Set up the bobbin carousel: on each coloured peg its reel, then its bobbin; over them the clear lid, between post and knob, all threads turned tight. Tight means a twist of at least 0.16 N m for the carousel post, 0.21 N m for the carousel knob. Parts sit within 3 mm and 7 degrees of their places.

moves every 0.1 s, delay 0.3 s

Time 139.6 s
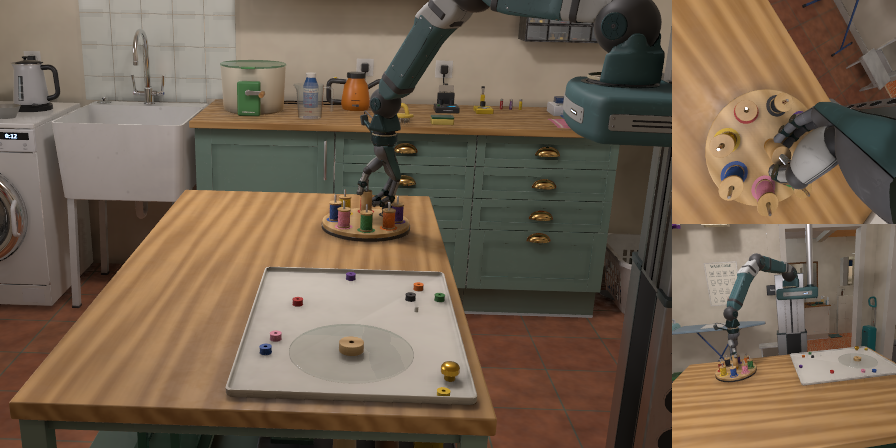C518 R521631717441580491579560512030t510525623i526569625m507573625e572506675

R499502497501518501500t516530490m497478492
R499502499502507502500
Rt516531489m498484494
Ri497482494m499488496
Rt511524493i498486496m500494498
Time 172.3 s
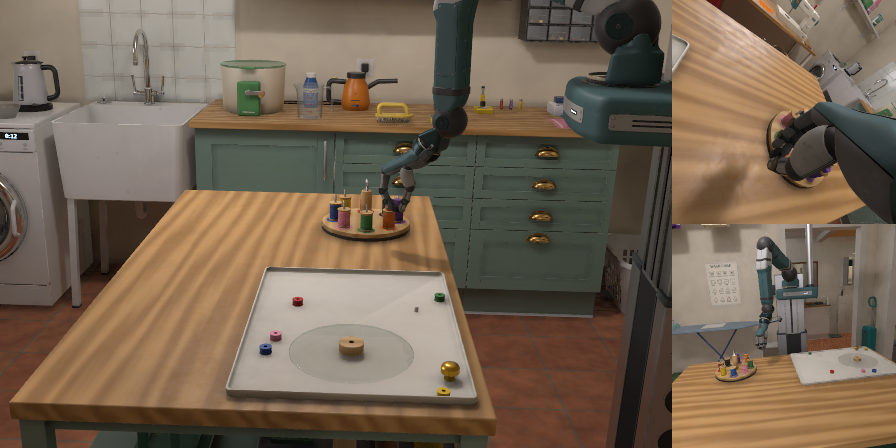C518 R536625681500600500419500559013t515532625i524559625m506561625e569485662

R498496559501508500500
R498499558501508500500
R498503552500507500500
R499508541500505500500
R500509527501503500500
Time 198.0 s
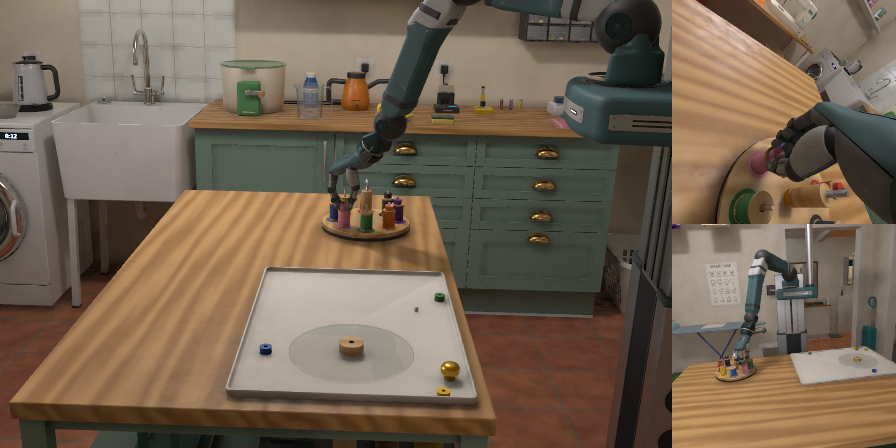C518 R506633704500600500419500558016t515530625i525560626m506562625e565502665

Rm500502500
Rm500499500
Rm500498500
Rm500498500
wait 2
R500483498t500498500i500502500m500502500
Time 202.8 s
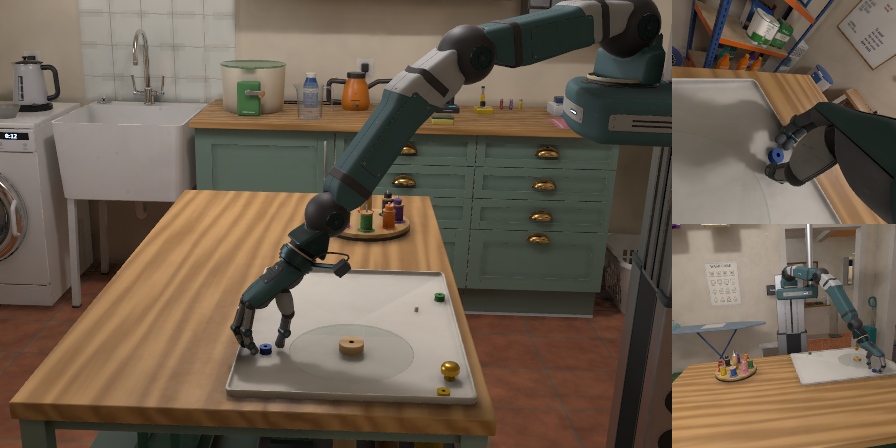C518 R474648544500600500408500460031t515524625i524570625m506570625e555532583

Rt500506500i500495500m500495500
hold
Rt500506500i500495500m500495500
Rt500506500i500495500m500495500
Rt500505500i500495500m500495500
Rt500505500i500495500m500495500
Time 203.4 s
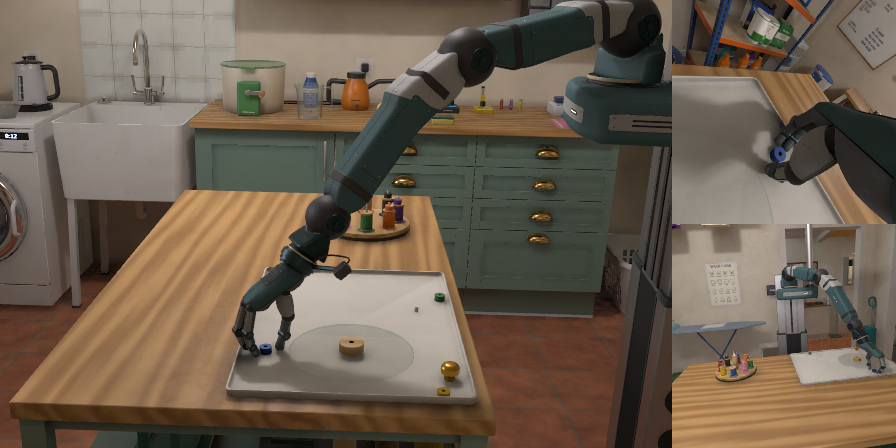C518 R474648544500600500408500460025t515526625i524567625m506567625e555533583

Ri500495500m500497500
Rt500501500i500494500m500500499
Rt500505499i500499500m500498499
Rt501510497i499498498m500496498
Rt501514496i499498498m500494498
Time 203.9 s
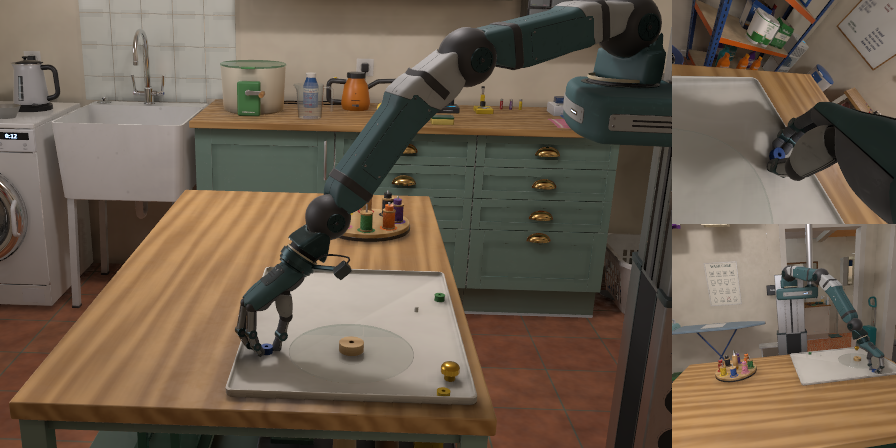C518 R474648544500600500408500460016t515530625i524560626m507562626e555532583

Ri499496498m499494498
R500498501m499493498
R500483501
R500467504500500501500t501509497
R502465521500503500500t500508498i500497500m500494498
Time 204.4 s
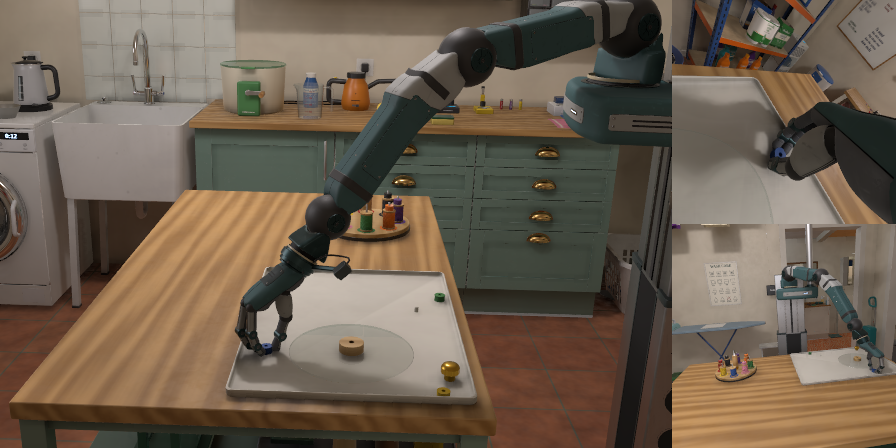C518 R474648544500600500408500460013t515532625i524559625m507562625e555533583

R505473541500506500500i500497499
R507481552500508500500t500510497
R508487555500508499500t500511497i499496498m500494497
R507491557501509499500t500512497i499496499
R507493558500509499500m500493497
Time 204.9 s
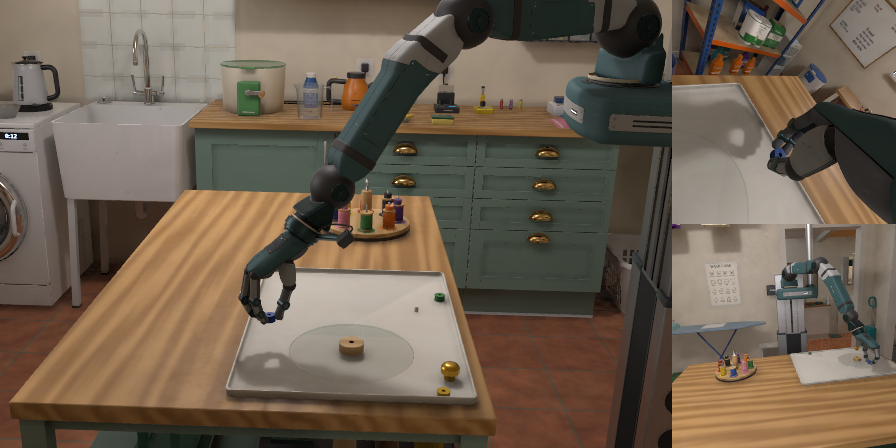C518 R475635553499600500407499464013t515532625i524559625m506561626e553515586

R507494558500510499500
R507495558500510500500
R507495559501510500500
R507496559501510499500
R507496558500510499500t500510497i499497499m499494498
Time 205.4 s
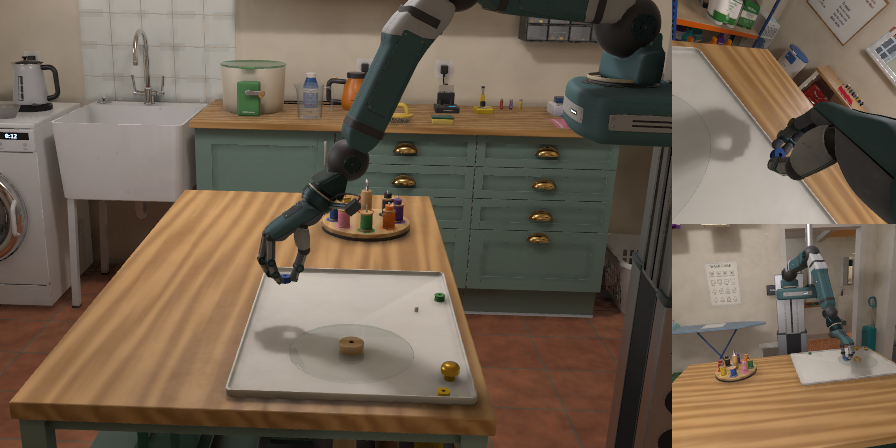C518 R480630582500600500402500481013t515532625i524559625m507561626e551502600

R508496558500511500500t500509497
R508495558500511500500t500510497
R508496559501511500500t500509497
R507496559501511500500
R507496559500511500500t500508498i500498499
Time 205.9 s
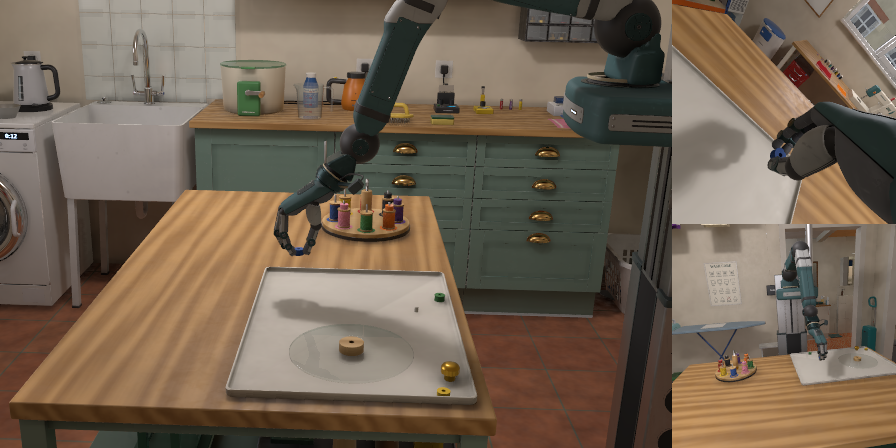C518 R484628612500600500400500500013t515532625i524559625m506562626e551496616

R508496559500511500500t500509498i500497499
R508496558500511500500
R508495558500511500500
R508495559501511500500
R508496559501510499500
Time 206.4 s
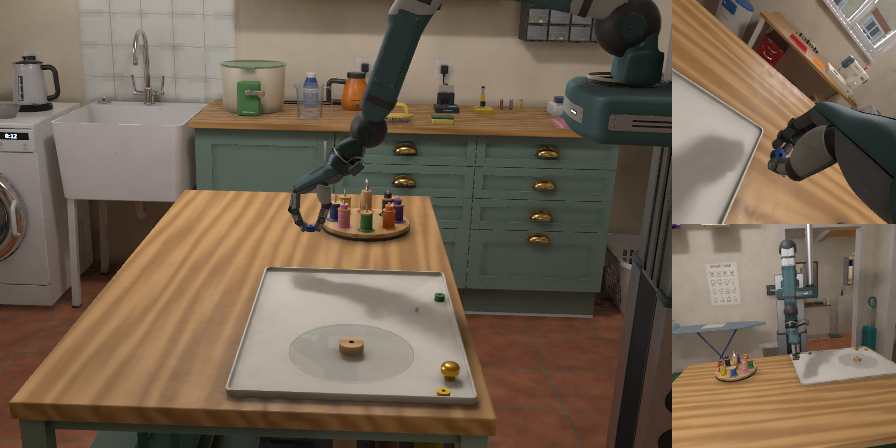C518 R489626642500600500402500521013t515532625i524559625m506561626e553493633

R508496558500510499500
R508496558500511500500
R509497558500510500500
R509498559501510500500
R509498559501510500500
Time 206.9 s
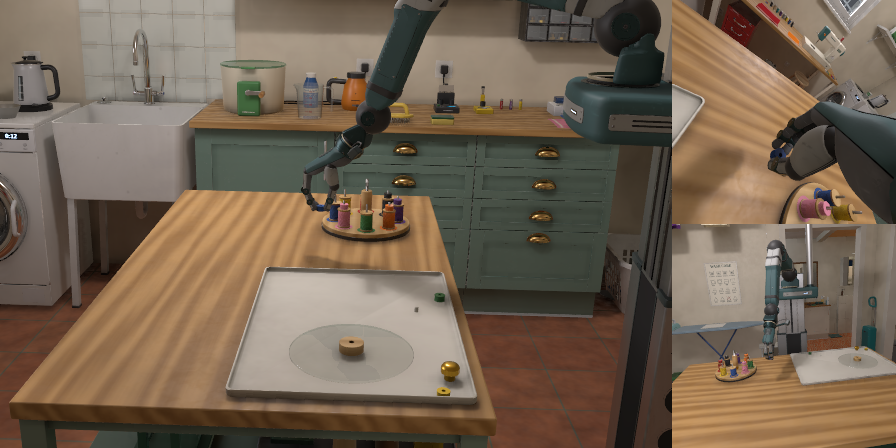C518 R493623672500600500408500539013t515532625i524559625m506561626e558492648

R509500558501510500500
R509502556500509500500
R508506547500507500500
R505509535501505500500t500510497i499497499m500494497
R503507519t501511497m500493497
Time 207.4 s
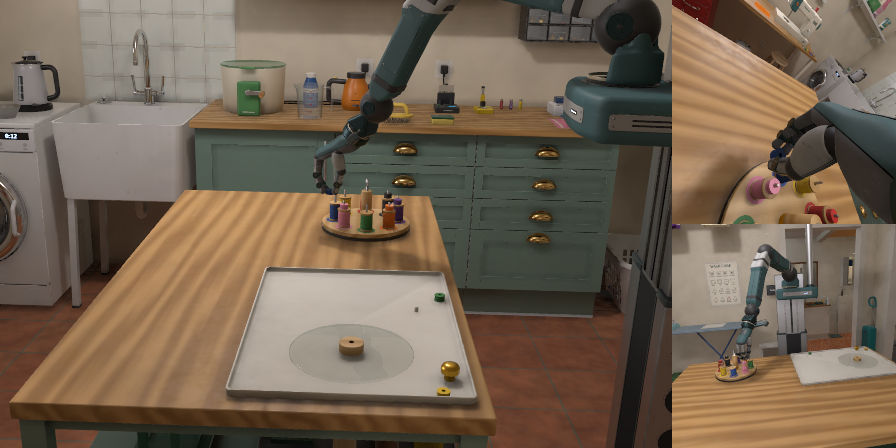C518 R498622702500600500417500556013t515532625i524559625m506561626e565496662

Rt500508498m500494498
Ri499498499
hold
R501501501
R501503500
